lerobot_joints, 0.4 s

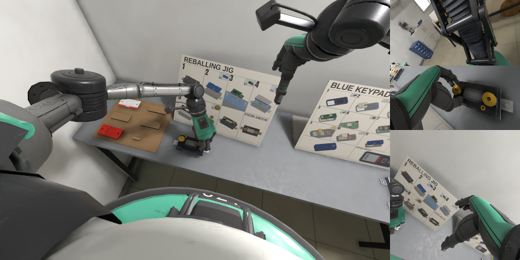R joints 76 48 -68 128 -127 95 -108, 419 -100 390, 0 0 -100, 100 0 0, 96, tips 15 -12 123, 21 106 124, 4 106 125, -13 107 122, -28 104 102. L joints 60 25 -94 65 109 -72 -109, 381 77 55, -1 2 -100, 77 64 1, 33, tips 15 -23 124, 24 -71 125, 6 -71 125, -10 -42 63, -22 -40 56. Torso joints 440. Base. Camera 68 17 665, 51 13 -85, 25 -97 0
{"right_j1.pos": 76.1, "right_j2.pos": 48.3, "right_j3.pos": -68.3, "right_j4.pos": 128.5, "right_j5.pos": -126.6, "right_j6.pos": 94.7, "right_j7.pos": -107.9, "right_grip.pos": 100, "right_thumb_x.pos": 14.9, "right_thumb_y.pos": -12.0, "right_thumb_z.pos": 123.1, "right_index_x.pos": 21.1, "right_index_y.pos": 105.6, "right_index_z.pos": 124.2, "right_middle_x.pos": 3.9, "right_middle_y.pos": 106.3, "right_middle_z.pos": 125.3, "right_ring_x.pos": -12.6, "right_ring_y.pos": 106.7, "right_ring_z.pos": 121.6, "right_little_x.pos": -28.2, "right_little_y.pos": 104.4, "right_little_z.pos": 102.2, "left_j1.pos": 60.1, "left_j2.pos": 24.9, "left_j3.pos": -94.5, "left_j4.pos": 65.0, "left_j5.pos": 109.4, "left_j6.pos": -72.3, "left_j7.pos": -109.0, "left_grip.pos": 35, "left_thumb_x.pos": 14.9, "left_thumb_y.pos": -23.1, "left_thumb_z.pos": 123.8, "left_index_x.pos": 23.7, "left_index_y.pos": -71.1, "left_index_z.pos": 125.2, "left_middle_x.pos": 6.1, "left_middle_y.pos": -71.4, "left_middle_z.pos": 125.1, "left_ring_x.pos": -10.0, "left_ring_y.pos": -41.6, "left_ring_z.pos": 63.0, "left_little_x.pos": -21.9, "left_little_y.pos": -39.7, "left_little_z.pos": 56.1, "t1.pos": 439.7, "forward.pos": 0.0, "left.pos": 0.0, "turn_left.pos": 0.0}

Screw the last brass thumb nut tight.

{"right_j1.pos": 76.1, "right_j2.pos": 48.3, "right_j3.pos": -68.3, "right_j4.pos": 128.4, "right_j5.pos": -126.6, "right_j6.pos": 94.6, "right_j7.pos": -107.9, "right_grip.pos": 100, "right_thumb_x.pos": 14.9, "right_thumb_y.pos": -12.0, "right_thumb_z.pos": 123.1, "right_index_x.pos": 21.1, "right_index_y.pos": 105.6, "right_index_z.pos": 124.3, "right_middle_x.pos": 3.9, "right_middle_y.pos": 106.3, "right_middle_z.pos": 125.3, "right_ring_x.pos": -12.6, "right_ring_y.pos": 106.7, "right_ring_z.pos": 121.6, "right_little_x.pos": -28.2, "right_little_y.pos": 104.3, "right_little_z.pos": 102.2, "left_j1.pos": 57.2, "left_j2.pos": 41.2, "left_j3.pos": -95.8, "left_j4.pos": 87.1, "left_j5.pos": 101.1, "left_j6.pos": -39.4, "left_j7.pos": -64.2, "left_grip.pos": 34, "left_thumb_x.pos": 15.0, "left_thumb_y.pos": -22.9, "left_thumb_z.pos": 123.8, "left_index_x.pos": 23.6, "left_index_y.pos": -71.2, "left_index_z.pos": 125.2, "left_middle_x.pos": 6.2, "left_middle_y.pos": -71.1, "left_middle_z.pos": 125.0, "left_ring_x.pos": -10.0, "left_ring_y.pos": -41.3, "left_ring_z.pos": 65.2, "left_little_x.pos": -21.5, "left_little_y.pos": -39.7, "left_little_z.pos": 59.1, "t1.pos": 439.8, "forward.pos": 0.0, "left.pos": 0.0, "turn_left.pos": 0.0}
